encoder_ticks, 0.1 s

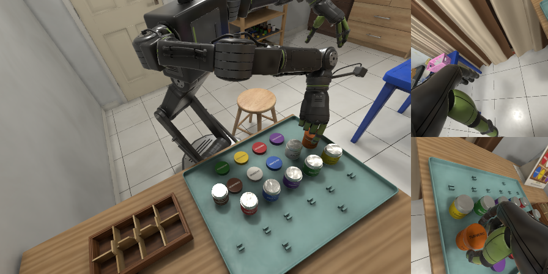R joints 95 2 -113 70 -104 96 -45, 549 -55 67, 0 1 -100, 40 -92 -1, 37, tips 15 11 124, 15 82 125, 6 44 64, -10 43 56, -22 42 51. L joints 71 70 -53 127 66 -86 52, 437 281 208, 0 0 -100, -100 0 0, 96, tips 15 12 123, 21 -106 124, 4 -106 125, -13 -107 122, -28 -104 102. Torso joints 380. Base. Camera 607 -566 570, -52 45 -73, 77 62 -17
3129,2070,762,2847,870,3138,1535,37,15,11,124,15,82,125,6,44,64,-10,43,56,-22,42,51,2855,2848,1441,3496,2803,1066,2638,96,15,12,123,21,-106,124,4,-106,125,-13,-107,122,-28,-104,102,380,0,0,2048

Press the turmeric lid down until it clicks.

3129,2070,762,2847,870,3139,1535,37,15,10,124,15,82,126,6,42,71,-10,41,63,-21,40,57,2855,2848,1441,3496,2803,1066,2638,96,15,12,123,21,-106,124,4,-106,125,-13,-107,122,-28,-104,102,380,0,0,2048
